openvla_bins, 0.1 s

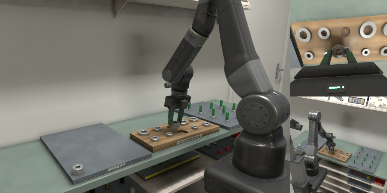R 133 111 1038, -8 94 33, 81 -13 57, 45. Base. Camera 420, 0 -97 -23

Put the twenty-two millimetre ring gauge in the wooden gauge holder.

136 131 129 128 128 128 75 128 128 128
